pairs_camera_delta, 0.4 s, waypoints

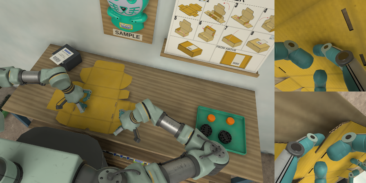R -80 172 913, -48 41 77, -86 -40 -32, 9, tips 0 0 147, 16 10 108, -16 10 108. L -273 74 978, 26 57 78, -95 1 31, 12, tips 0 -4 144, 17 -10 108, -16 -9 109. Base. Camera 884, 4 -54 -84

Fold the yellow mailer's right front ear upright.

R: position x=-69 y=-26 z=-15 rotation rx=+0.1 ry=+0.0 rz=+0.0 grip=+1 thumb thumb_x=+0 thumb_y=+1 thumb_z=-1 index index_x=+0 index_y=+0 index_z=+1 middle middle_x=-1 middle_y=+0 middle_z=+1 | L: position x=+0 y=+2 z=+2 rotation rx=-0.1 ry=+0.0 rz=+0.1 grip=-1 thumb thumb_x=+0 thumb_y=+8 thumb_z=+5 index index_x=+0 index_y=+0 index_z=+1 middle middle_x=+0 middle_y=+0 middle_z=+1 | base forward=+0 left=+0 turn_left=+0.0
